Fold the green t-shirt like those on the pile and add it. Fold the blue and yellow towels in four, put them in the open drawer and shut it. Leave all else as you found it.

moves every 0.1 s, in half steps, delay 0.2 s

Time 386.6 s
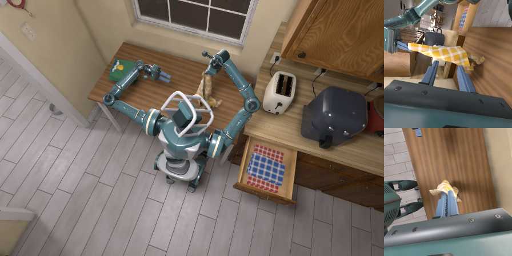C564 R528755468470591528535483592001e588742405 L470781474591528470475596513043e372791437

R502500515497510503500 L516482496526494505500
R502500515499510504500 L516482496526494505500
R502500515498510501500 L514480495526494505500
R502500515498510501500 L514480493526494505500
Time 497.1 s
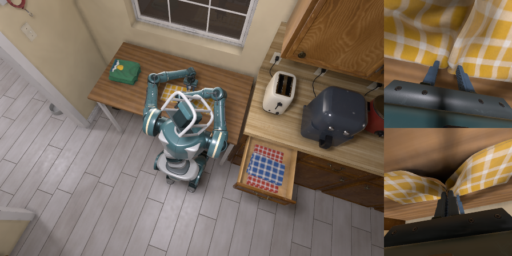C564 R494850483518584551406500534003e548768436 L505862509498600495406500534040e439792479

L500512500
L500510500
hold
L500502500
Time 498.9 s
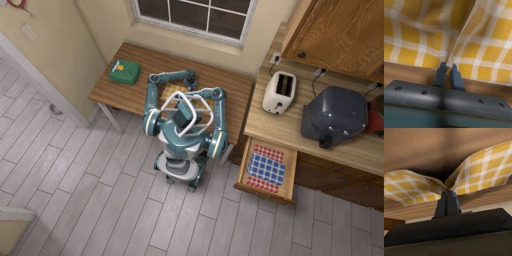C564 R494850483518584551406500534003e548768436 L504866509498600495406500534012e438794479

L500488500
L498488499
L501488498
L501486498
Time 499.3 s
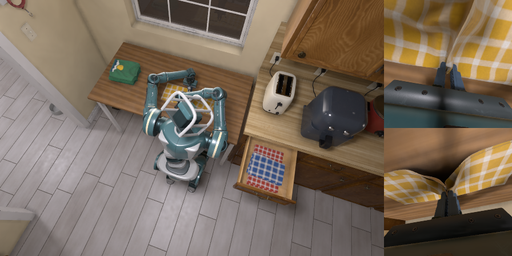C564 R494850483518584551406500534003e548768436 L504864509498600495406500534012e438793479

L501486498
L500488500
L500494500
hold
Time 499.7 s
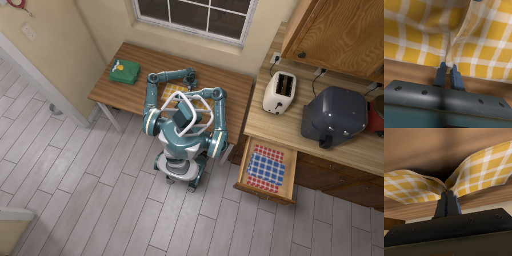C564 R494850483518584551406500534003e548768436 L504861508498600495406500534012e438791479

hold
L501500498500500500494
L501500498500500500494
L500500500
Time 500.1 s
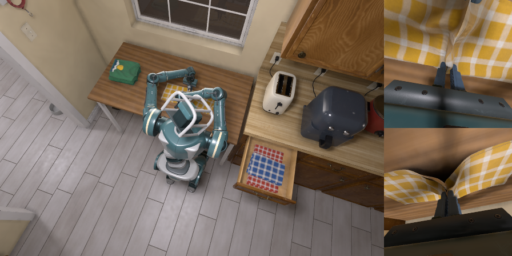C564 R494850483518584551406500534003e548768436 L504860508498600495406500534009e438791479

hold
hold
hold
hold
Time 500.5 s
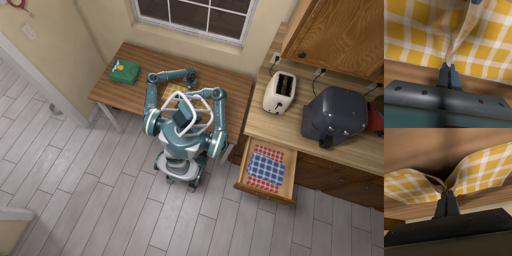C564 R494850483518584551406500534003e548768436 L504860508498600495406500534004e438791479

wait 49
R500490500496500501500 L500484500
R500478500491500504500 L499470502
R501470498488500505500 L501462502498500501500
R499472496488500505500 L501464502e505476497
R499474498489500503500 L501464502
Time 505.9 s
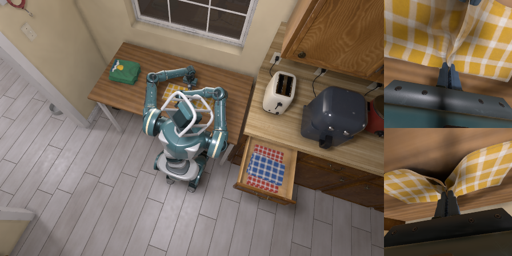C564 R494847482516587547406500533003e551767436 L504855509498600494406500534004e438789479

R499474498489500503500 L501464502
R499470498489500503500 L501462502498500501500
R499470498491500504500 L499462502
R501468498491500502500 L500462500498500501500
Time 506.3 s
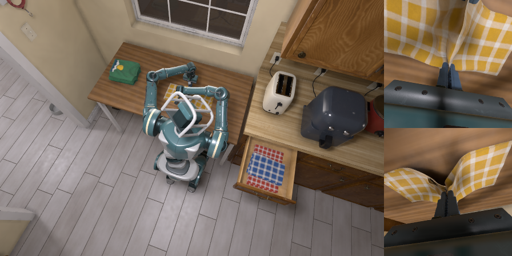C564 R494841482514591539406500533003e553766435 L504847509497600493406500534004e439785478

R501468498491500502500 L500464500
R499468498491500504500 L500462500498500501500
R499468498491500504500 L500462500
R501468498491500504500 L500462500498500499500
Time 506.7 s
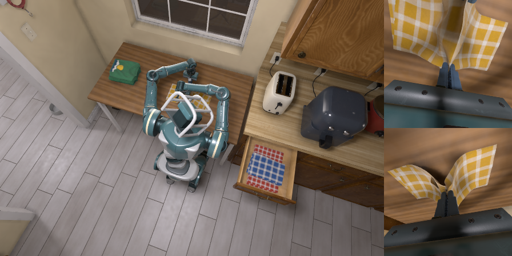C564 R494834481512594533406500533003e555764434 L504839509496600492406499534004e439781478

R501468498493500502500 L501462498498500499500
R499466496496500501500 L501462498498500501500
R499462496 L501460498
R499458498 L499458498
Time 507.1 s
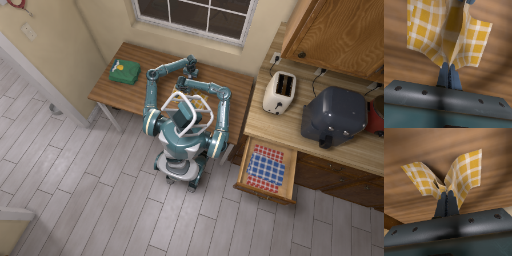C564 R494827481510595528406500533003e556763434 L504831509496599490406500534004e440778477

R499458498 L499458498
R499458498 L499458498
R499458498 L499458496
R499460496 L499458496
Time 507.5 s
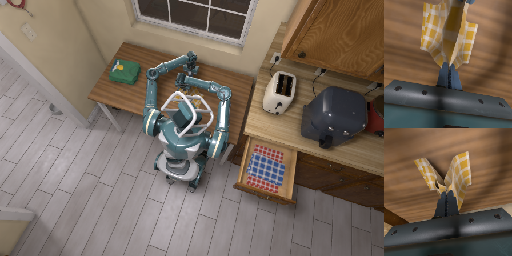C564 R494816480510595528406500533003e556759432 L504821508496599490406499534004e441774476

R499460496e497478489 L499458498
R499458496 L499460498
R499458496 L499458496
R499460496 L499460496
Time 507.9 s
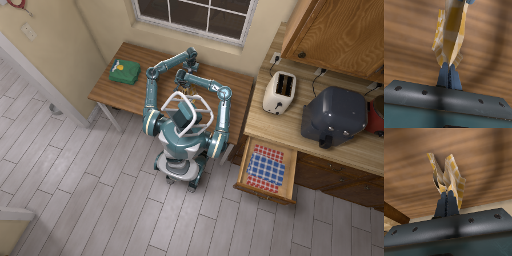C564 R493807479510595528406500533003e555755430 L504812508496599490406499534004e441770475

R499460496 L499460496
R497460495 L499460496
R498460493 L498460493
R498460493 L498460493e503474488
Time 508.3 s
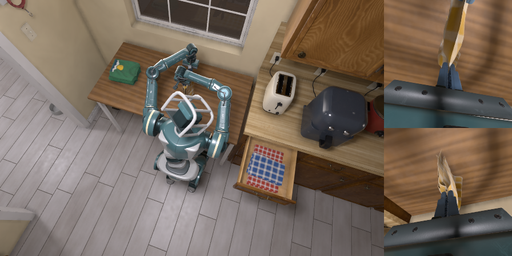C564 R493800478510595528406500533003e554752428 L503804507496599490406499534004e443767474

R497458495 L497460495e506468487
R498460493 L499458496e507468483
R498464493 L499464496e508474486
R499478496 L499478498
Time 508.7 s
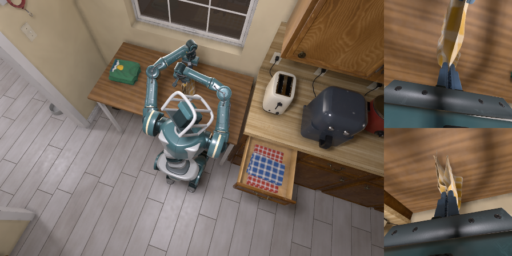C564 R493791477510595528406500533003e552748426 L503795505496599490406499534004e444760471

R500492500 L501492498
hold
L500500500
hold
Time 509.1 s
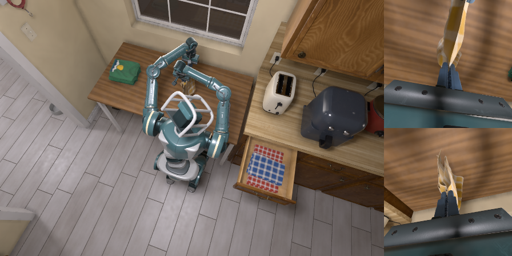C564 R492788477510596528406500533003e552748425 L503792505496599490406499533004e445759470

hold
hold
hold
hold
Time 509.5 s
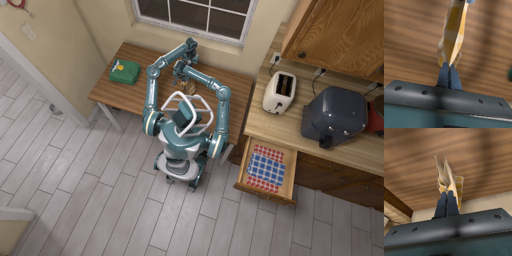C564 R492788477510595528406500533003e552748425 L503792505496599490406499534004e445759470

hold
hold
hold
B499500500
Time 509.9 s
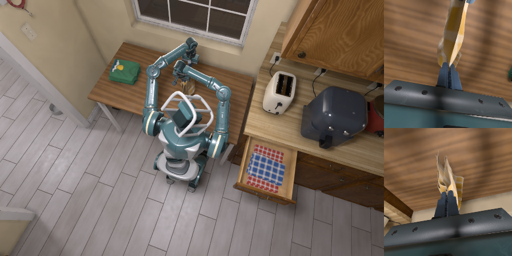C564 R492788477510595528406500533003e552748425 L503792505496599490406499534004e445759470

B493498500
B484496500
B473493500
L501496496501502498500 B464491499
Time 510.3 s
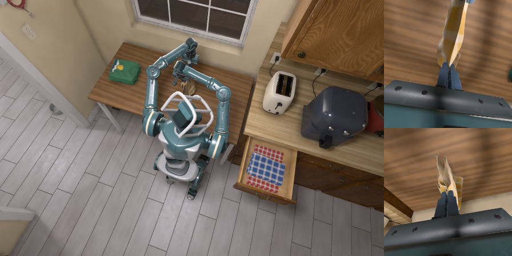C564 R492788474510596528406500534003e551748422 L503793502496599490406499533004e444759467

L501498498 B455489499
B448488499
B442486499
B438485499
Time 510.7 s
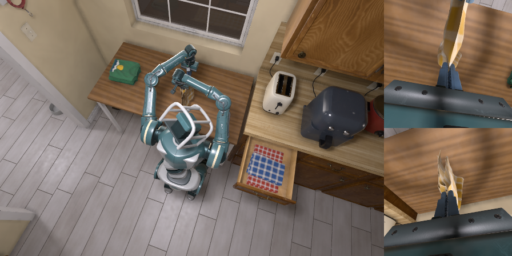C564 R490788452510596528406500534003e550748403 L501793480496599490406500535004e443759448

B435484499
B434483499
B434484499
B436484499
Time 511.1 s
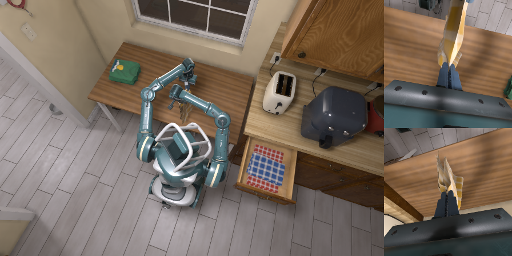C564 R488788426510595528406500534003e547748374 L499792455496599490406500535004e440759420

B440485499
B446487499
B452489499
B460490499
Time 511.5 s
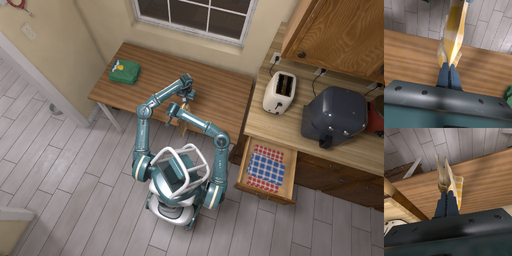C564 R486788399510595528406500534003e544748347 L496792428496599490406500535004e437759393

B469492500
B478494500
B488497500
hold
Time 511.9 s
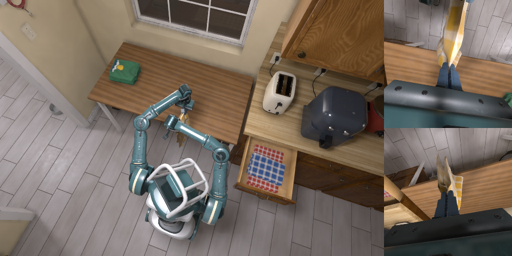C564 R484788384510595528406500534003e543747332 L495792413496599490406500535004e436759378

B501498500
B501494500
B500490500
B500486500
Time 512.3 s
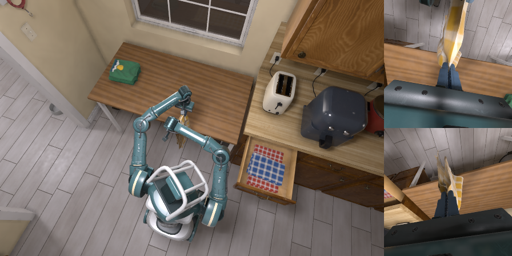C564 R485788384510595528406500534003e544748331 L496793412496599490406500535004e437759377

B500483500
B499481500
B499478500
B500475500
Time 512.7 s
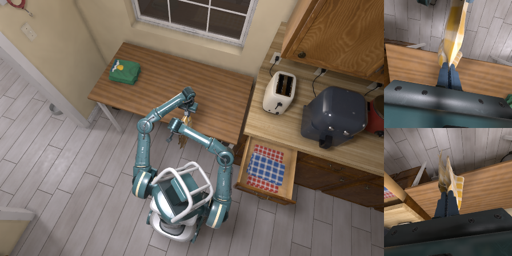C564 R492788381510595528406500534003e550748329 L502793410496599490406500535004e444759375

B500472500
B500470500
B500468499
B500466499
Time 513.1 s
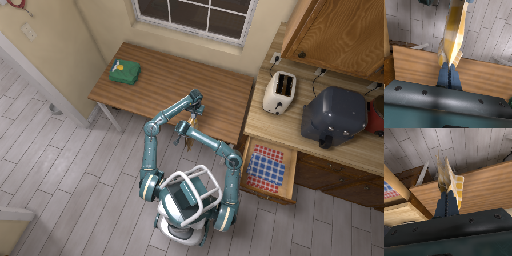C564 R503788377510595528406500534003e561748325 L513793406496599490406500535004e454759371

B500465500
B500464500
B500463500
B500461500
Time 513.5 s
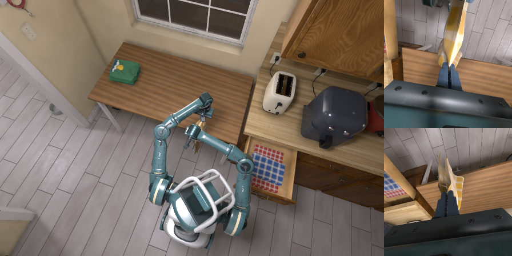C564 R519788371510595528406500535003e576748320 L529792400496599490406500535004e469759366

B500460500
B500460500
B500461500
B500461500
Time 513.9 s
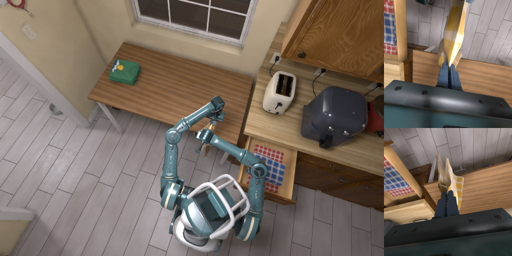C564 R535788365510595528406500535003e592748314 L546792394496599490406500535004e485759360

B500461500
B500462500
B500464500
B500465500
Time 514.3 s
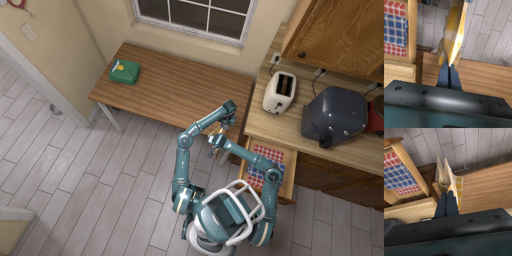C564 R549788360510595528406500535003e607748308 L560792389496599490406500535004e501759354

B500467499
B500468499
B500471500
B500473500
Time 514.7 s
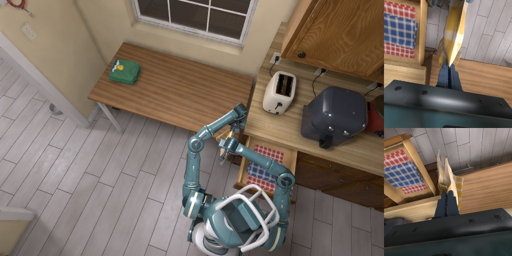C564 R564788355510595528406500535003e621748303 L575792383496599490407500535004e515759349

B500476500
B500478500
B500481500
B500484500
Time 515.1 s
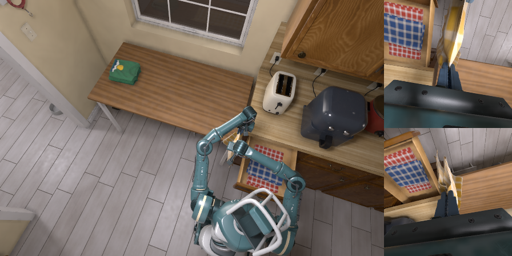C564 R573788352510595528406500535003e631748299 L584792380496599490406500535004e525759346

B500487500
B500491500
B500494500
hold
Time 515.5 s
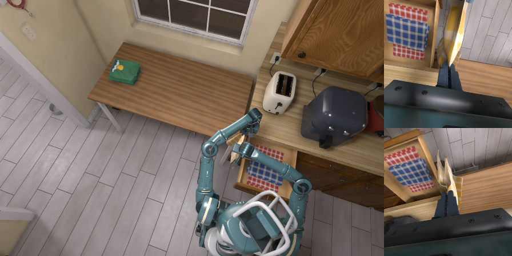C564 R578788350510595528406500535003e637748297 L589792378496599490406500535004e530759344

hold
hold
hold
hold
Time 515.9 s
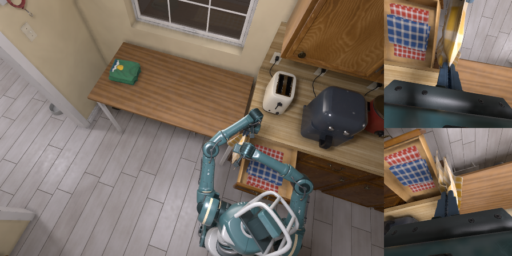C564 R579788350510595528406500535003e637748297 L589792378496599490406500535004e531759343

hold
R501520498 L501520498
R501540498 L501540498
R501550498 L501550498
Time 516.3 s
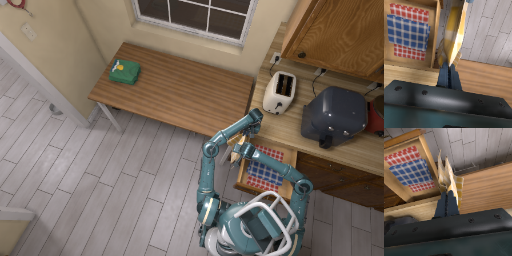C564 R579790349510595528406500535003e638748297 L590794378496599490407500536004e530759344

R501548498 L499548498
R501546496 L499548496
R501548496 L501548496500498500500
R501548496 L501548496
